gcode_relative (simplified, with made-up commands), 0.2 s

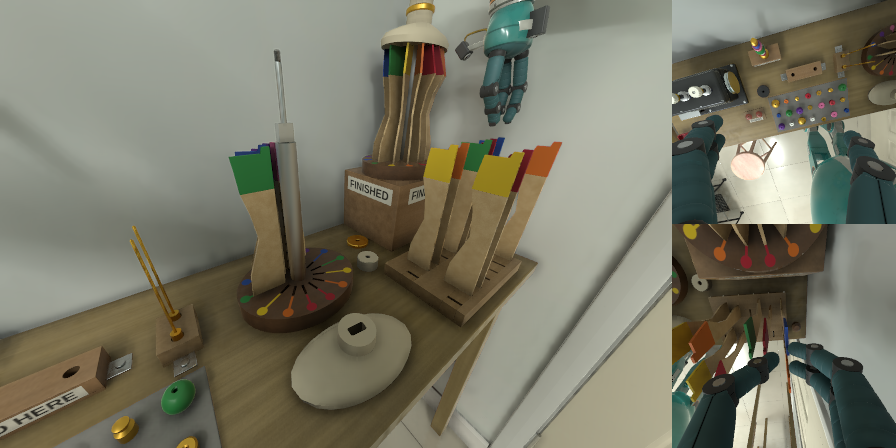R 518 -444 1046, -12 -9 -99, 29 -95 5, 9, tips 0 -14 146, 12 13 146, -12 13 146. L 340 322 1126, 1 0 -100, 0 -100 0, 126, tips 0 75 145, 12 -74 147, -12 -74 147. Base. Head -19 27. Camera 194 -30 1054, 84 -29 -45, -32 -95 0

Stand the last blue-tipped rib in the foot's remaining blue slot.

T1 G91 G1 X3.5 Y-3.8 Z-6.3 A0.1 B0.1 C0.4 S9.3
